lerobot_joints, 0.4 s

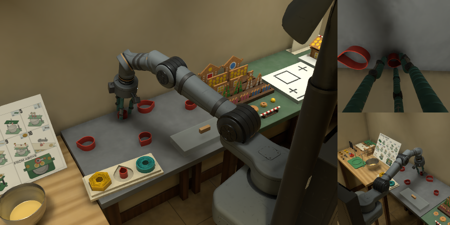R joints 7 -11 68 41 -19 66 -50, 803 13 29, 26 1 -97, -57 81 -15, 46. Torso joints 722. Base. Camera -233 677 944, 59 -53 -61, -68 -73 -2
{"j1.pos": 7.3, "j2.pos": -10.7, "j3.pos": 67.9, "j4.pos": 40.8, "j5.pos": -18.6, "j6.pos": 66.0, "j7.pos": -50.3, "grip.pos": 36, "t1.pos": 722.4, "forward.pos": 0.0, "left.pos": 0.0, "turn_left.pos": 0.0}

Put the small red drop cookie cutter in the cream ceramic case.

{"j1.pos": 7.3, "j2.pos": -10.7, "j3.pos": 67.9, "j4.pos": 40.7, "j5.pos": -18.6, "j6.pos": 66.1, "j7.pos": -50.3, "grip.pos": 27, "t1.pos": 722.4, "forward.pos": 0.0, "left.pos": -0.2, "turn_left.pos": 0.0}
